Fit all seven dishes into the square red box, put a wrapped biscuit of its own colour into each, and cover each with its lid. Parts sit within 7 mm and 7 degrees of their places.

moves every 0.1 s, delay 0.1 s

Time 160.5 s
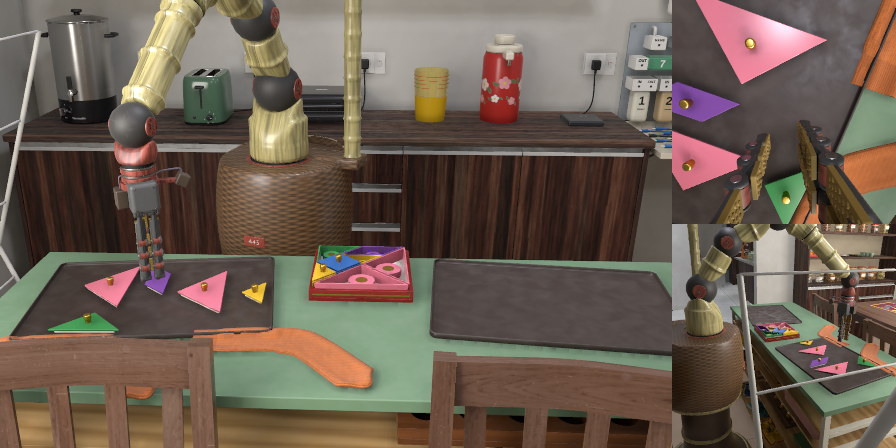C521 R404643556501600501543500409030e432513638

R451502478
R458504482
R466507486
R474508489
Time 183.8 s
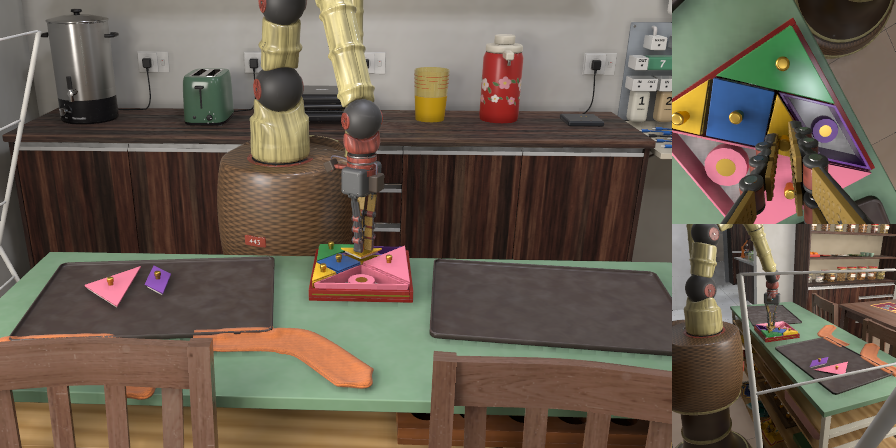C521 R514652608501600500553500585011e486497663

R501505500
R500504502
R499502502
hold
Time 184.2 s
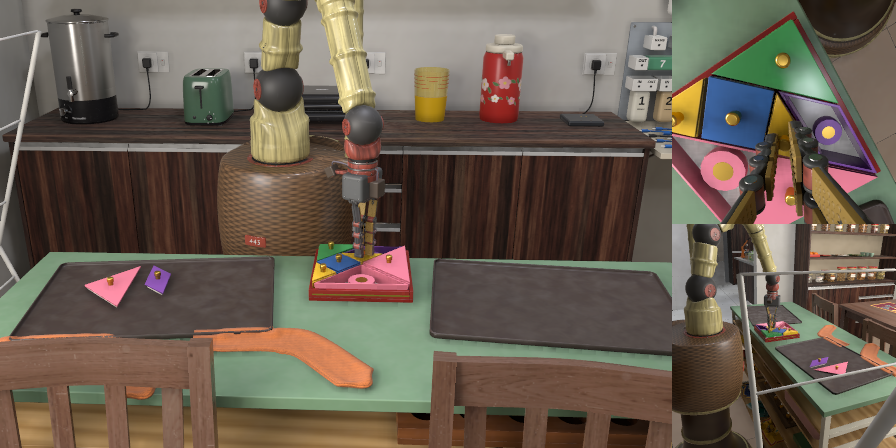C521 R514654608501600500553500585011e487498662

hold
R499499501500500500511
hold
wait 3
R500499501
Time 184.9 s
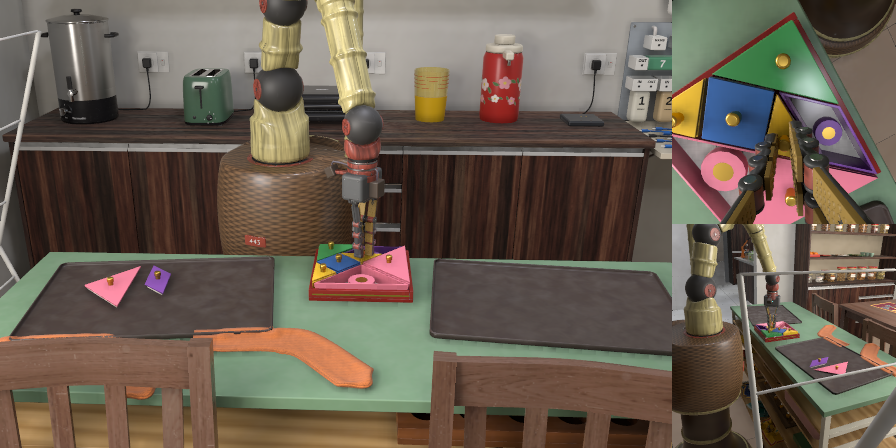C521 R514654608500600500553500585017e487499661

hold
hold
R499492501
R498480501
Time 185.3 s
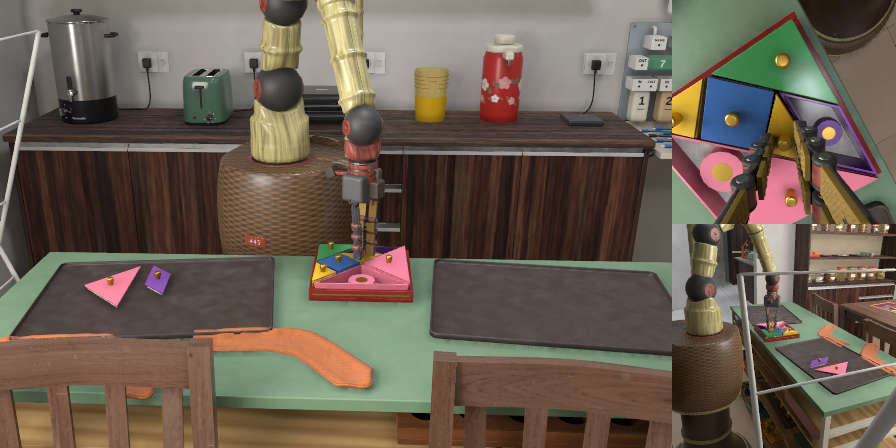C521 R514654608500600500553500585022e487498662

R487473499499500500508
R470474497
R453481494
R441487491
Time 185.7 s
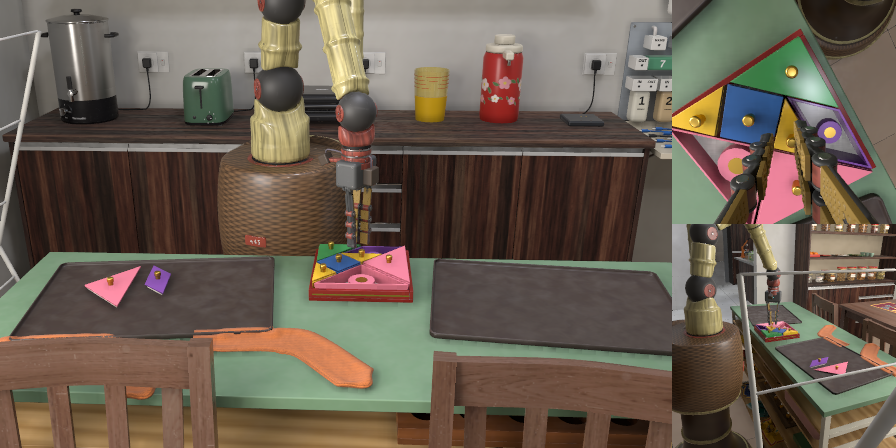C521 R506645607501600499553501585022e479492667

R435493491501500500500
R434496491
R435498492
R435499492
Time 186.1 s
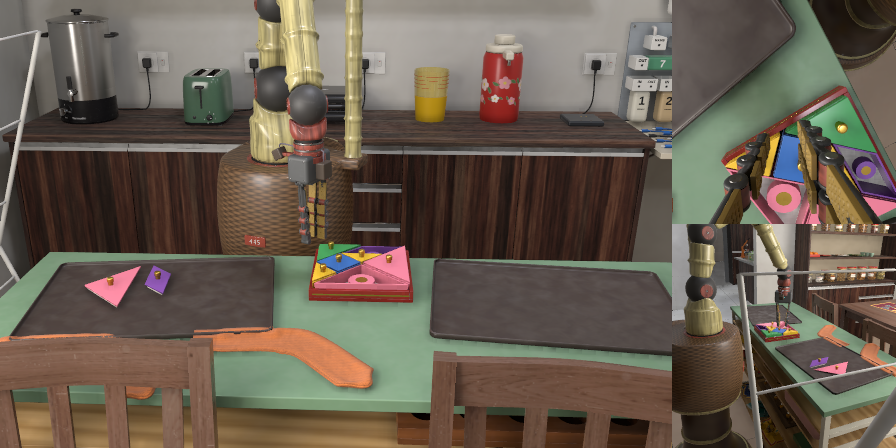C521 R480642603502600500553499585030e467491667

R434499491
R433499491
R433499491
R434499491
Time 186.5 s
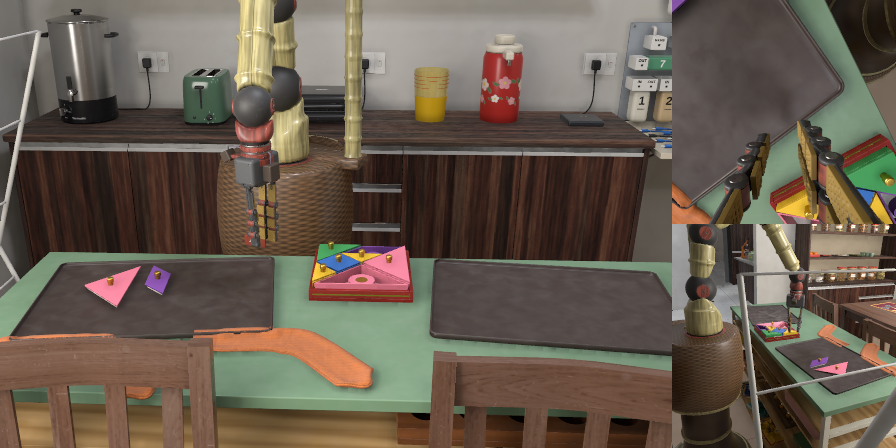C521 R453642599502600500553499585030e455492664

R434499491
R434499491
R433499490
R433499490
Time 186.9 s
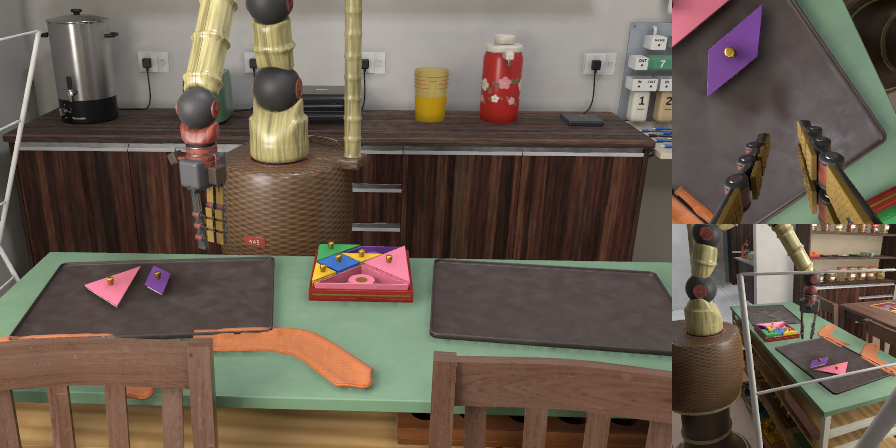C521 R425642594502600500553499585030e442495661

R434500491
R436500491
R441502492
R448503493
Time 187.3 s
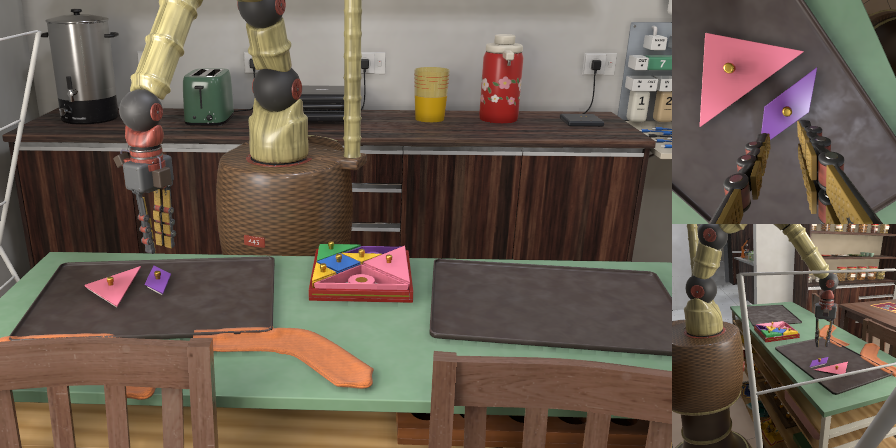C521 R399643590502600500553499585030e430501657

R457506494
R465508495
R475509497
R486509498
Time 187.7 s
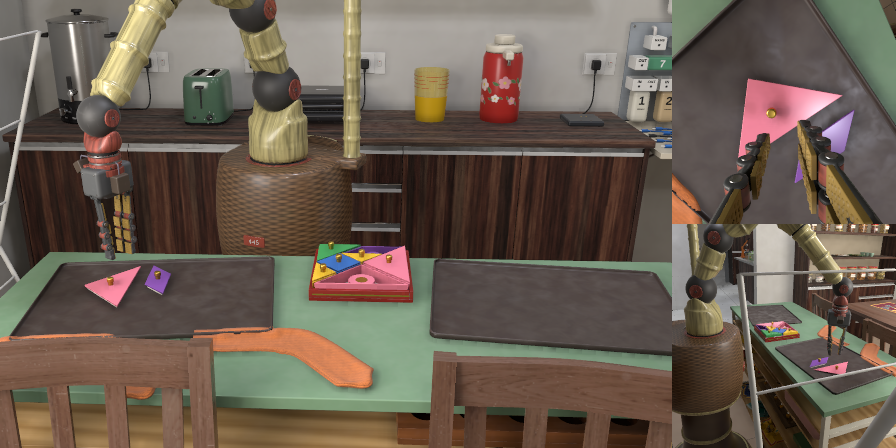C521 R382646587501600500553499585030e421506653

R494506499
R498503501
R500499501
hold
